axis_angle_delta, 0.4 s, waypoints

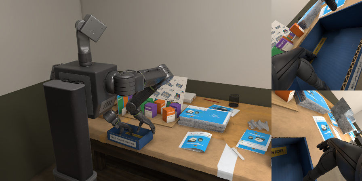R 402 -126 894, -12 3 -99, 55 -83 -9, 81, tips 12 -10 103, 18 88 105, 3 90 106, -11 90 102, -24 88 86. L 410 35 812, 2 -1 -100, -88 47 -2, 81, tips 11 10 103, 17 -86 105, 2 -89 104, -11 -91 102, -24 -88 86. Base. Camera -857 -834 1672, 81 49 -33, 51 -86 -3

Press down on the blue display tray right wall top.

right position: -1.7 0.5 0.3; rotation: 0.14 0.06 0.99 20.6; thumb: 0.0 0.0 0.0; index: 0.0 0.2 0.0; middle: 0.0 0.0 0.0; little: 0.0 0.1 -0.1
left position: -0.1 0.0 -0.7; rotation: 0.34 0.94 -0.03 1.3; gripper: 8.0; thumb: 0.2 0.0 0.0; index: 0.1 -0.2 0.0; middle: 0.1 -0.1 0.1; little: 0.0 0.0 0.0
base: 0.0 0.0 0.0
